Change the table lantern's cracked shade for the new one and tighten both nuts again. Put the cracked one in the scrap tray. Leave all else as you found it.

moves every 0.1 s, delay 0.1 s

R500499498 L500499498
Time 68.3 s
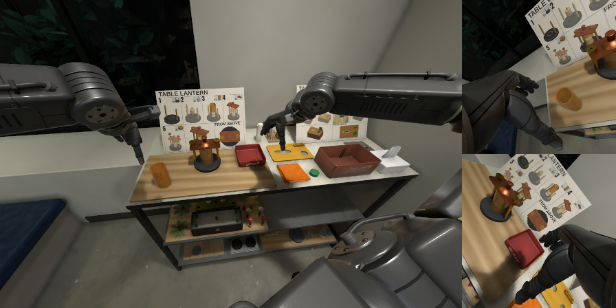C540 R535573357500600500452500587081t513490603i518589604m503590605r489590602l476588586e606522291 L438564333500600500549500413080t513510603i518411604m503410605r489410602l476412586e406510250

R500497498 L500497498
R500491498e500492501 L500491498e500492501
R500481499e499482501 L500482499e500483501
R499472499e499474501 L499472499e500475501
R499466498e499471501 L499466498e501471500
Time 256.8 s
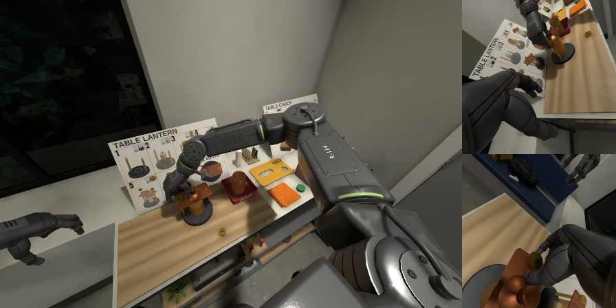C540 R456613328501600501415502448018t513518605i513561606m505537562r492533555l482533550e545550336 L402596286501600500451500413060t513497605i520424605m505424605r491466555l482467550e377546193

R500499497499441501500e451509496
R500499498499451501500e456500494
R501498499500468500500
R501498500500483500500
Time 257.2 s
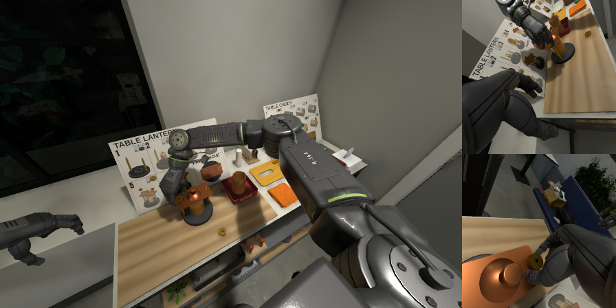C540 R456613328500600500466500406018t513518605i513561606m505537563r492533556l482533550e532555335 L402596286501600500451500413060t513497605i520424605m505424605r491466555l482467550e377546193

R502499500
hold
hold
hold
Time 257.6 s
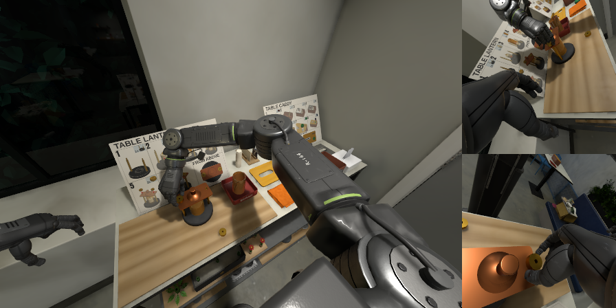C540 R456614328500600499480499402018t513518605i513561606m505537563r492533556l482533550e528555334 L402597286501600500451500413060t513497605i520424605m505424605r491466555l482467550e377546194

hold
hold
R501500500
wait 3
R502499499501502500500t500503500i500497500
R502499498500504500500t500506500i500495500
R502499498500507500500i500494500
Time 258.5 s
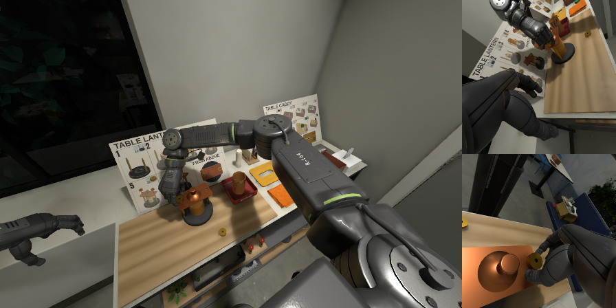C540 R456614328500600500479500402016t513520605i513559606m505537563r492533556l482533550e528555334 L402597286501600500451500413060t513497605i520424605m505424605r491466555l482467550e377546194

R502499499500511500500t500505500i500494500e508496501 Le500499502
R502500500500520500500t500503499i500496499
R502500500500532500500t501508498i501492498m500500498r500501498l500500499
R502500500500547501500t502513496i502487496m500500497r500500497l500500498e535487504
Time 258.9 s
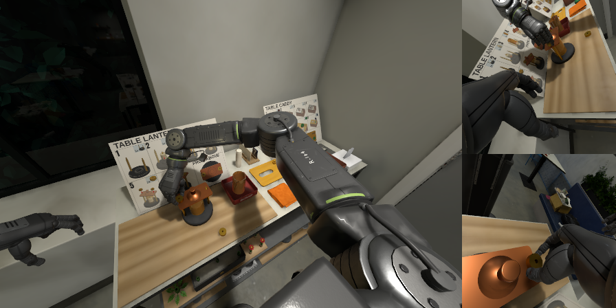C540 R456613328500600500465500406012t512522605i513556606m505537563r492533556l482533550e531553335 L402596286501600500451500413060t513497605i520424605m505424605r491466555l482467550e377545194

R502499500500559501500t502514496i502487496
R502499500500567501500m500500497r500500498l500500498e535462498
R501499499500567501500r500500498l501500498
R501499499499554502500t502512497m500500497r500500498
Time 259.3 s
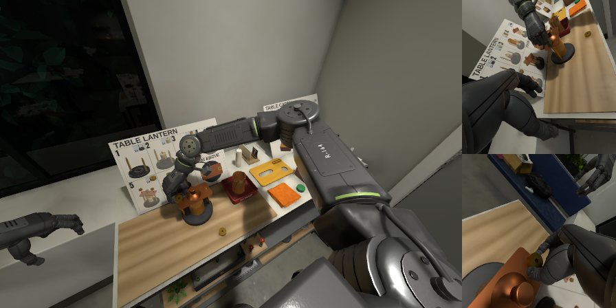C540 R456613328502600501415502447010t512524604i514556606m506537559r492534552l482533547e542547336 L402596286501600500451500413060t513497605i520424605m505424605r491466555l482467550e377545194

R501498499499539503500r500500498l500500498
R501499499499527502500e479451483
R501499500500522501500t503513496m500500498r499500498l500500498e470451479
R502499500500520500500e467455477
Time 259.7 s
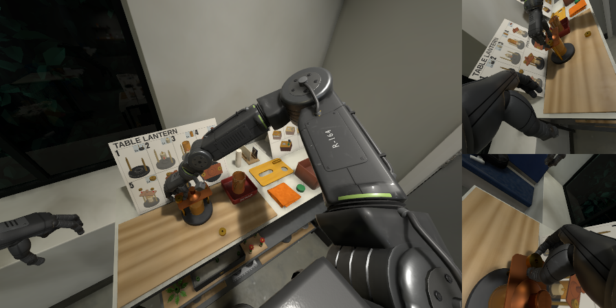C540 R456613328500600500401500490010t512523604i514555605m506537556r492534550l482533545e541530332 L402596286501600500451500413060t513497605i520424605m505424605r491466555l482467550e377545194

R502499499500519500500e478472484 Le499503501
R502499498499519500500m500500498r500501499l500501499
R501500497499530500500
R502500499500547500500
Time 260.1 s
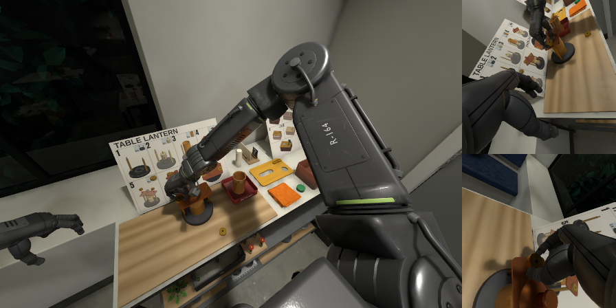C540 R456614328501600500401500511010t512523604i514556605m506537554r492534549l482534544e535519327 L402596286501600500451500413060t513497605i520424605m505424605r491466555l482467550e378546194

R502498501501561501500
R501498501501569501500t505512497i501487496m500501499r500501499l500501499
R501498500501571502500e459513498
R500499500501572501500e443495488
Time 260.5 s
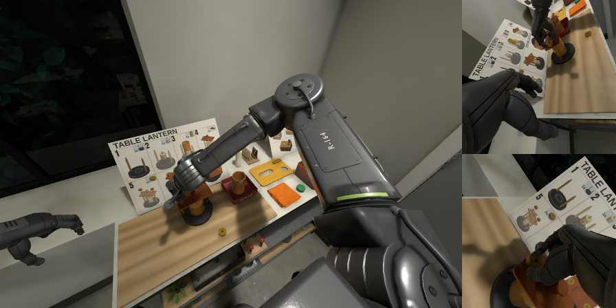C540 R456614328501600499428501569011t514523604i513556605m506537553r492535548l482535543e538532332 L402596286501600500451500413060t513497605i520424605m505424605r491466555l482467550e377546193

R501499500501572500500e433482477
R501499500501571499500e428474466
R502499500501571499500e431472459
R501498500501571499500e439482461
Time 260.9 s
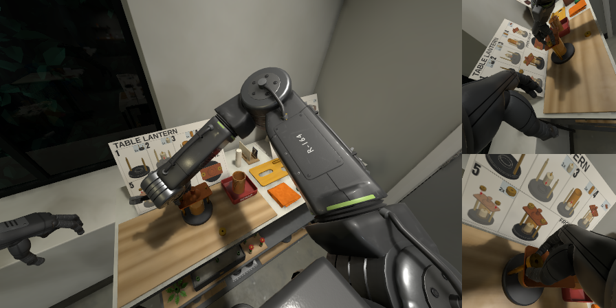C540 R456614328499600499499501600011t513522604i513555605m506538552r492535547l482535543e519529327 L402596286501600500451500413060t513497605i520424605m505424605r491466555l482467550e377546194

R501498500501564499500e452493468
R501498500501554499500e463499474
R501498500500537499500e475500481
hold
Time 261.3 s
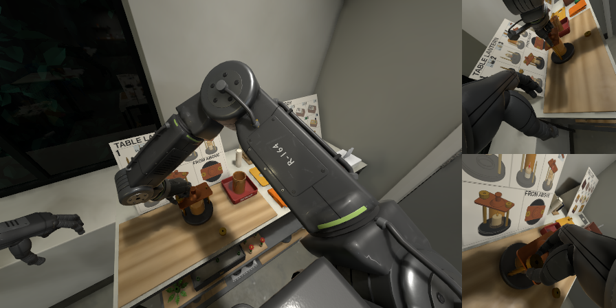C540 R456614329499600500562500578012t512522604i513554605m506538552r492535547l482535543e503524317 L402596286501600500451500413060t513497605i520424605m505424605r491466555l482467550e377546194

hold
R501499499500503500500
hold
hold
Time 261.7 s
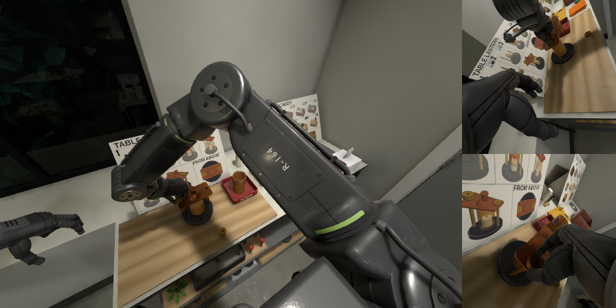C540 R456613329500600501571500570012t512522604i513555605m506538552r492535547l482535543e499524314 L402596286501600500451500413060t513497605i520424605m505424605r491466555l482467550e377546194

Rt505515496i502490497r500501499
R501499500499498500500t503510498i501493499
R502499500499492500500t501502500i500498500r500500501e504501504
R502499500499481499500t500499500i500500499r500499501e512502511
R502499499500464499500t500499500i500501500
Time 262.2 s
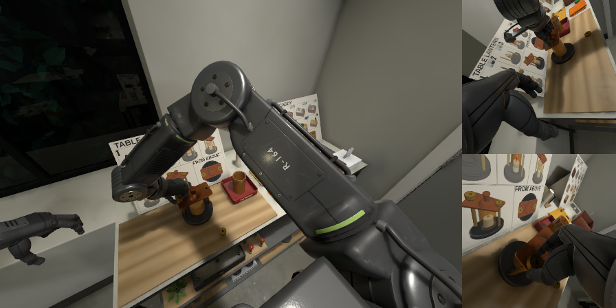C540 R456613329499600501568500573013t512521605i512555605m506538552r492536547l482535542e500524314 L402596286501600500451500413060t513497605i520424605m505424605r491466555l482467550e377546194

R502499499500448500500t500498500i500502500
R502499498500438500500t500498500i500503500e533489515
R502499497499434500500e547501527
R502500497500433500500t499499499e556512533
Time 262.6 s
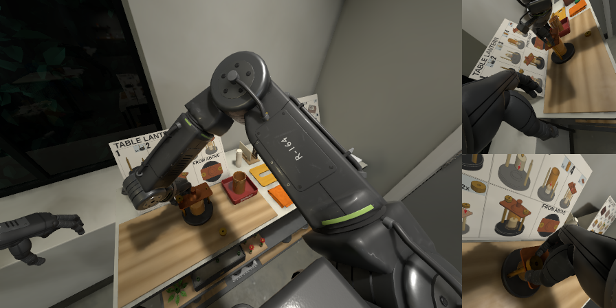C540 R456613329500600501519499598018t512517605i513558605m506538552r492535548l482535543e507522318 L402596286501600500451500413060t513497605i520424605m505424605r491466555l482467550e378546194

R502500498500433500500i500501500m500499502r500500502l500499501e565524537
R502500499500433501500t501500500i500501500m500499505r500500503l500498504e569528533
R502499499500433501500i500501500m500500506r500499503l500499503e568530527
R502499499500432501500i500501500m500500505r500498503l501498503e560525518
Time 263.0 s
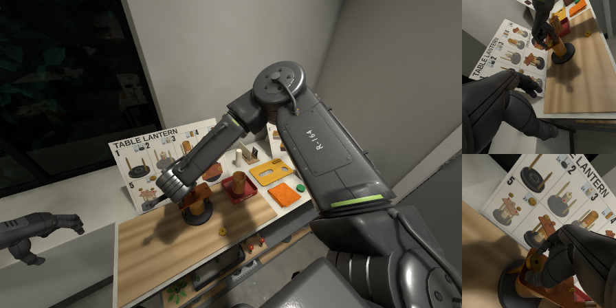C540 R456613328500600500447501585018t512517604i513559605m506537556r492535550l482534545e526526328 L402596286501600500451500413060t513497605i520424605m505424605r491466555l482467550e377546194

R503499499500435501500m500500505r500498503l501499504e550523512
R503499500500442501500e534513506
R502499500500449502500r500500502
R501499501500455502500e507500500
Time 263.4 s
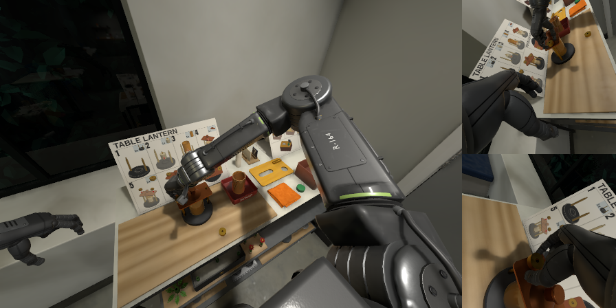C540 R456614328502600500405502530019t513517605i513561605m506537561r492533553l482533549e542533333 L402596286501600500451500413060t513497605i520424605m505424605r491466555l482467550e377546193

R499498501500456502500l500500501e511524506
R499498501500456502500r500501501
R500499500499453501500
R502499500499446501500
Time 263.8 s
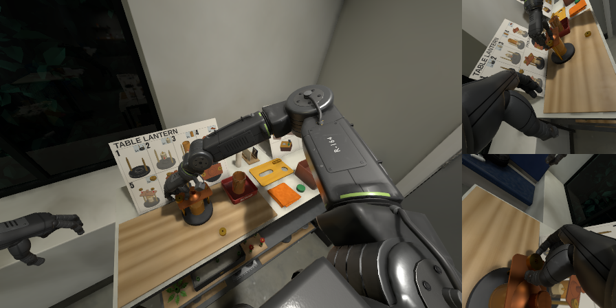C540 R456614328501600501402501480019t513517605i513561605m506537562r492533555l482533550e546538334 L402596286501600500451500413060t513497605i520424605m505424605r491466555l482467550e377546194

R502499499499439501500
R501499498499435501500e464533502
R500499498499435501500e454519498
R500499498499443501500e453508495
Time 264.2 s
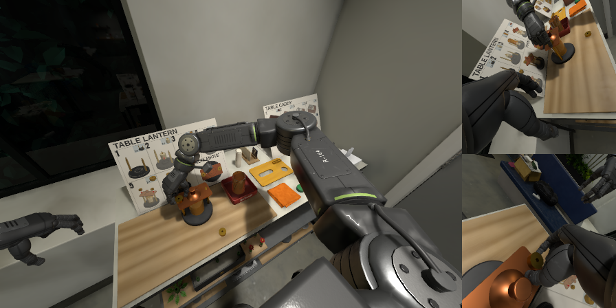C540 R456614328501600501435501424018t513518605i513561605m506537562r492534555l482533550e542553336 L402596286501600500451500413060t513497605i520424605m505424605r491466555l482467550e377546193

R500499498499454500500e458499494
R501498499500471500500
hold
hold
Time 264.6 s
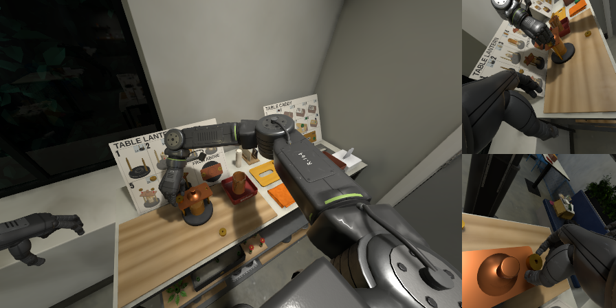C540 R456614328499600499478499402018t513518605i513561605m506537562r492534555l482533550e530555334 L402597286501600500451500413060t513497605i520424605m505424605r491466555l482467550e377546193

hold
hold
Rt500501500i500501501
R501500499500502500500t500506500i500496501
R501500499500504500500i500495500
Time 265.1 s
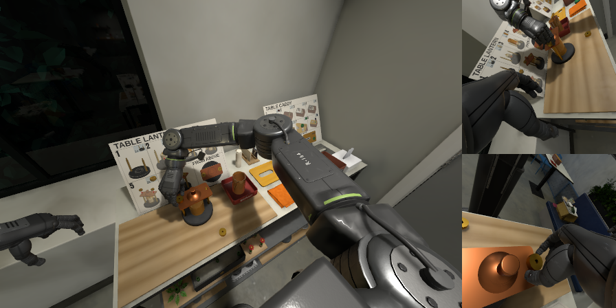C540 R456614328500600500480500402018t513518605i513561606m506537562r492534555l482533550e528555334 L402597286501600500451500413060t513497605i520424605m505424605r491466555l482467550e377546193

R502500499500507500500t500505500i500493500
R502499499500510500500t500500499
R502499500500520500500t500506498i501494498e516495502
R501500500500533500500t502511497i502489496m500500498r500500498l500500498
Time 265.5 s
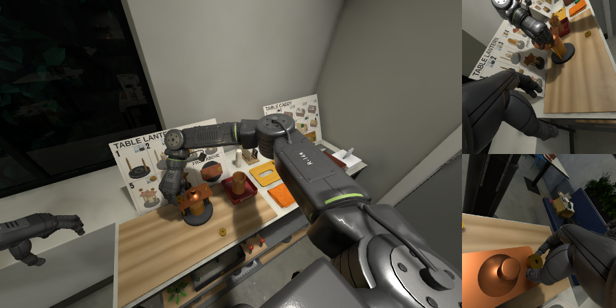C540 R456614328500600500472500404014t512521605i512557606m506537562r492534555l482533550e530555335 L402597286501600500451500413060t513497605i520424605m505424605r491466555l482467550e377546193

R502500500500548500500t502515496i502486495m500500497l501500498e535486504
R502499500500559501500r500500497l501500498
R502499500500566501500m500500497l501500498e535463498
R501499500500567502500t502513497r500500498l500500498
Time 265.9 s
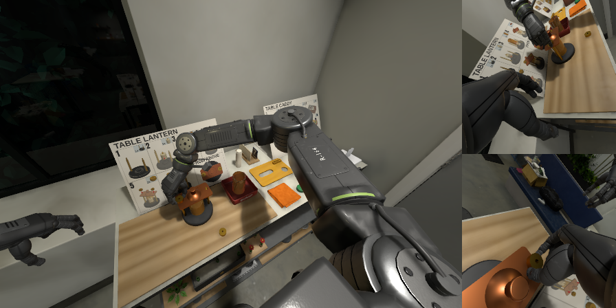C540 R456614328501600501427502431011t513523604i513556605m506537559r492534553l483533548e539550336 L402596286501600500451500413060t513497605i520424605m505424605r491466555l482467550e377546194

R501498499499555502500m500500497r500500498l500500498
R502498499499539502500
R501499499499527502500m500500498r500500498l500500498e478450483
R501499500500522501500m500500498r500500498e469449478
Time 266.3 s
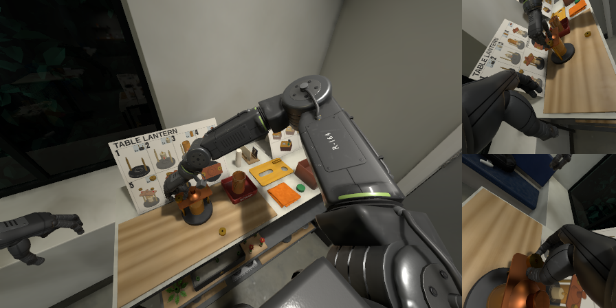C540 R456613328500600500401500484011t513522604i513556605m506537556r492533550l483533546e543533333 L402596286501600500451500413060t513497605i520424605m505424605r491466555l482467550e377546194

R502498499500520500500e467455477
R503499498500519500500e479473485
R502499498499520500500t500514496m500501498r499501499l500501499
R502500498499532500500
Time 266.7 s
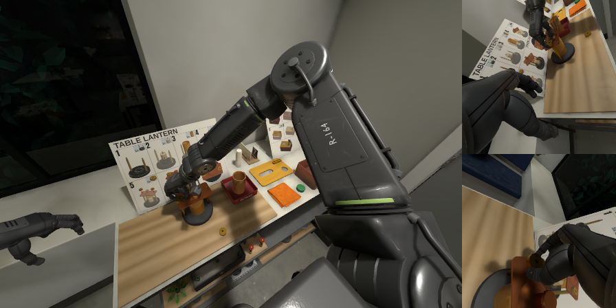C540 R456614328500600501400500506011t513523604i513556605m506537554r492533549l482533544e534519327 L402596286501600500451500413060t513497605i520424605m505424605r491466555l482467550e378546194

R502499500500549501500
R502498501501563501500t504513497r500501499l500501499
R501498502501570501500
R501498501501571501500e459513498
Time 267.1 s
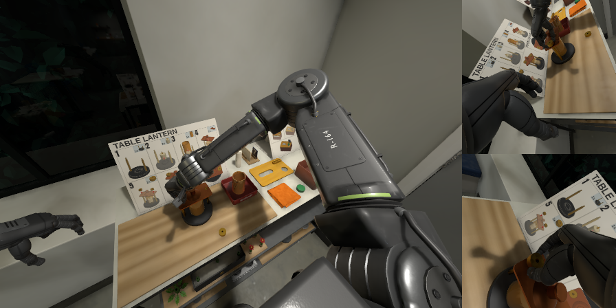C540 R456614328501600499417501555011t513524604i512557605m506538552r492535548l482534543e539530331 L402596286501600500451500413060t513497605i520424605m505424605r491466555l482467550e377546193

R501499500501571501500e443495487
R501499500501571500500e433481476
R502499500501571499500e429472465
R502498500501572499500e430473458
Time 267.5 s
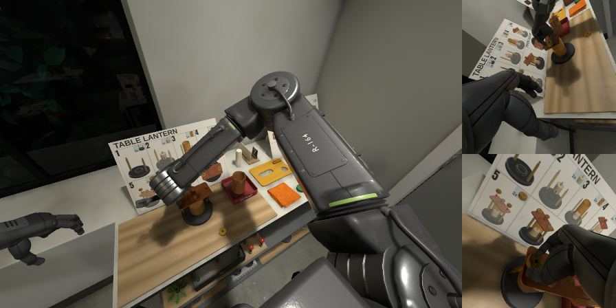C540 R456614328499600498481501598012t513522605i513555605m506538552r492535547l482534543e525531330 L402596286501600500451500413060t513497605i520424605m505424605r491466555l482467550e377546194

R502498500502571499500e439484461
R501498499501564499500e453495469
R501498499501552499500e465499475
R501498499500535499500
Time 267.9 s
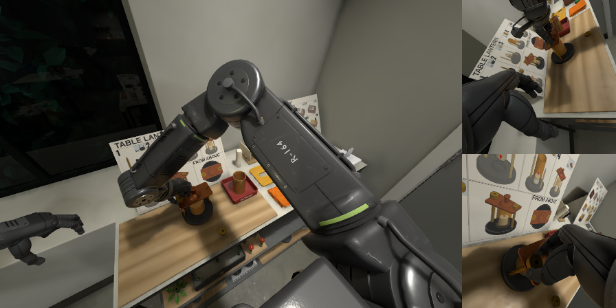C540 R456614329499600500553500585012t512522605i513555605m506538552r492535547l482534543e505524318 L402596286501600500451500413060t513497605i520424605m505424605r491466555l482467550e378546194

Re486500489
hold
hold
hold
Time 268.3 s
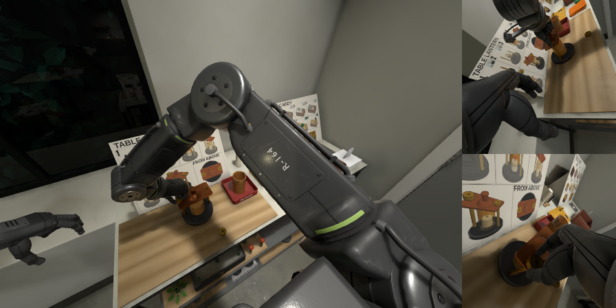C540 R456613328500600501571500571012t512522605i513555605m506538552r492535547l482534543e500524314 L402596286501600500451500413060t513497605i520424605m505424605r491466555l482467550e377546194

hold
R502499499499493500500t502509498i501493499r500501500
R502499499500484500500t500502500i500499500r500501500e510502509
R502499499500467500500t500499500i500501500r500499500
R502499500500452500500t499498500r500499500
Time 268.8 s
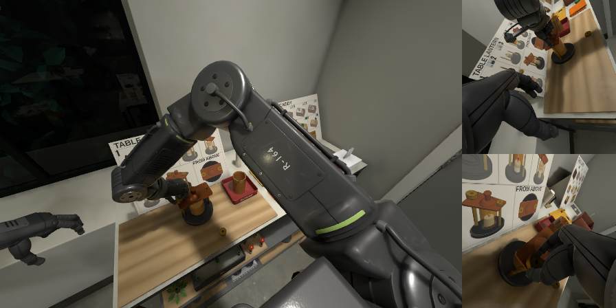C540 R456613328500600500566500575013t512521605i512556605m506538552r492536547l482534543e500524314 L402596286501600500451500413060t513497605i520424605m505424605r491466555l482467550e378546194

R502499499500440500500t499498500i500502500e532489515
R502500498500435500500t499498500i500503500e544499525
R502500498500433500500t500498500i500502500e555510533
R502500498500433501500e563521536
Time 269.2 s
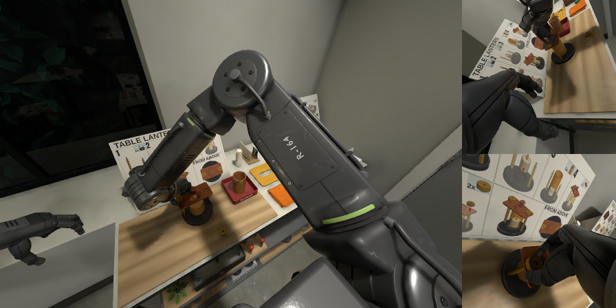C540 R456613329500600500513500599017t512518605i512558605m506538552r492535547l482534543e510521319 L402596286501600500451500413060t513497605i520424605m505424605r491466555l482467550e377546194

R502500499500433501500i500501500m500499504r500500502l501498502e568527534
R502499499500433501500m500499505r500499505l500499504e568530528
R502499499500433501500t500500499i500501500m500500505r500499504e562526520
R502499500500434501500i500501500m499500505l500500502e554525514
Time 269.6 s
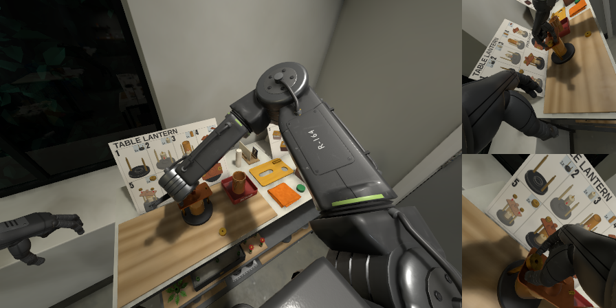C540 R456613328501600500442501581018t512517605i512559605m506537556r492534550l482533545e530528330 L402596286501600500451500413060t513497605i520424605m505424605r491466555l482467550e377546194

R502499500500440501500m499500505r500500502l500500501e537515507
R502499500500448502500m500500502l500500501
R501499501500454502500m500500502r500500502l500500501e507497499
R499499501500457502500r500500502l500500501e510518505
